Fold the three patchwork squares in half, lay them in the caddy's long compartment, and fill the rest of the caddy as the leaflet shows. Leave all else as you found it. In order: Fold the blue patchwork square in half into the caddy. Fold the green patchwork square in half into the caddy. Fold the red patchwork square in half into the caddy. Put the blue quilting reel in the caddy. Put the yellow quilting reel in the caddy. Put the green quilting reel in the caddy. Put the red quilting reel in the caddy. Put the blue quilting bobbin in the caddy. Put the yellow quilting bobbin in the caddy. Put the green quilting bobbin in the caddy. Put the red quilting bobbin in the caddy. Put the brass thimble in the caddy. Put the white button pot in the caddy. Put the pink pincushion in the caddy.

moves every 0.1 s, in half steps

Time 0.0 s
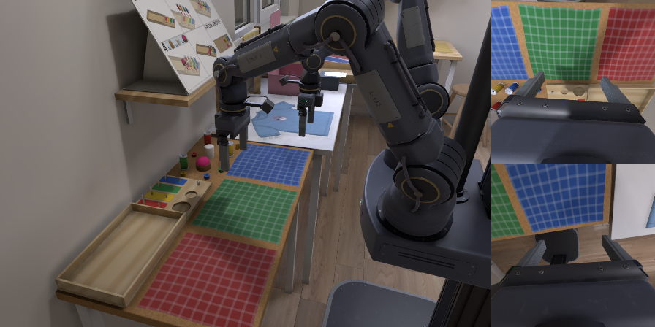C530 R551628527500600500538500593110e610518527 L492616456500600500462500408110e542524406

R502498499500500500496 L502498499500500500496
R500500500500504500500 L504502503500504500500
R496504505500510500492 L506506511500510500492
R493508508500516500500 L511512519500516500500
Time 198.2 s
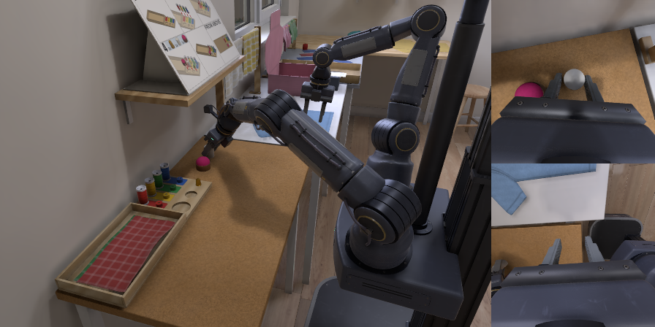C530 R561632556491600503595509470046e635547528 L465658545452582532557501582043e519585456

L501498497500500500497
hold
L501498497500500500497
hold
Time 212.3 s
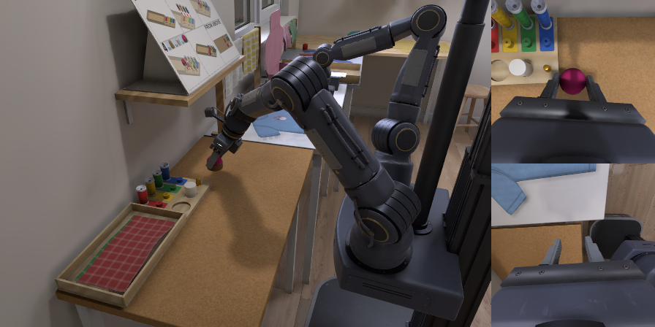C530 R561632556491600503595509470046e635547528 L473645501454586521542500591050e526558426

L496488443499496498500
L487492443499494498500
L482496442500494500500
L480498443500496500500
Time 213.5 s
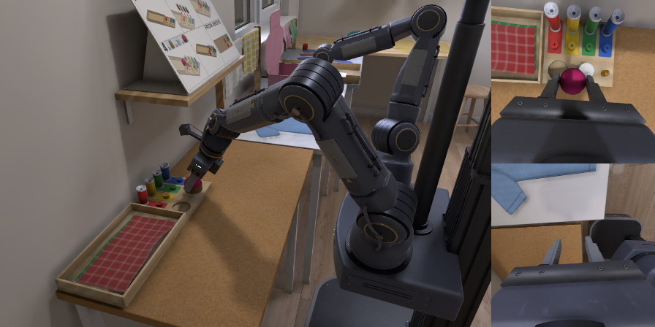C530 R561632556491600503595509470046e635547528 L458644467453587517533499595050e529554405

L455502463500496500500
L459508470
L470516478499498503500
L483526486
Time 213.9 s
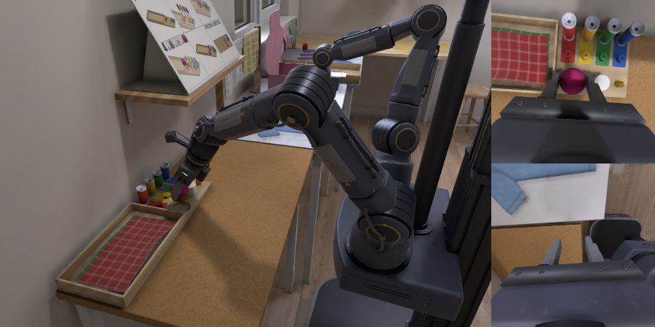C530 R561632556491600503595509470046e635547528 L451645462453587516531500595050e525556403

L494530494
L501530497
L502524499
L502512499
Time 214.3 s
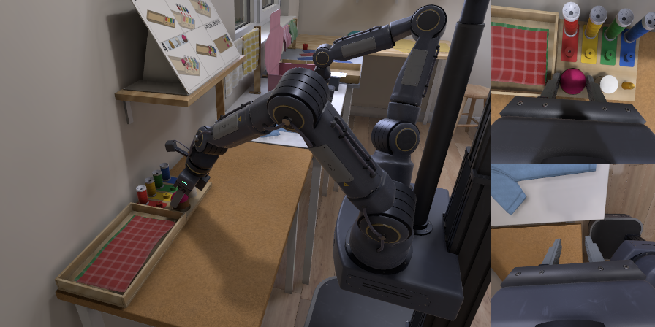C530 R561632556491600503595509470046e635547528 L450652461452586516531500595050e523558404

L502502499
hold
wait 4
L503502501501498497500
L503504501
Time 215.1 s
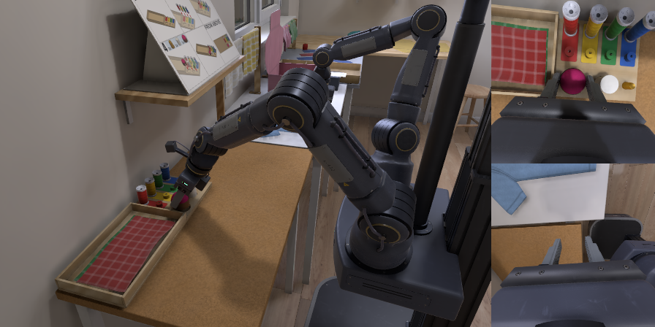C530 R561632556491600503595509470046e635547528 L450652462453587515531500595050e523558405

L502506499
L502504499
L502506499
L502504499
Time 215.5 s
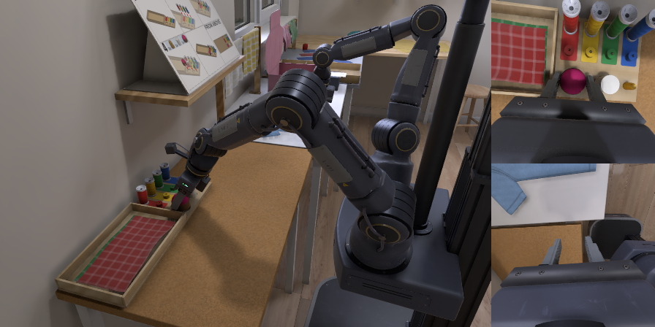C530 R561632556491600503595509470046e635547528 L450654462453587515530499595050e522559405

L502506499
L502504499
L502504499
L500504500
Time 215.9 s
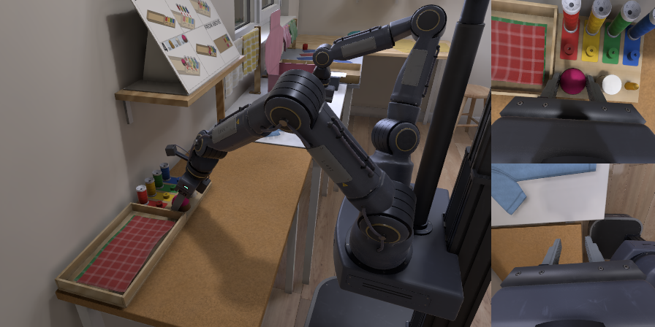C530 R561632556491600503595509470046e635547528 L450655462453587515530499595050e522559406

L500506500
hold
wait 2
L502498499500500500510
L502498499500500500505
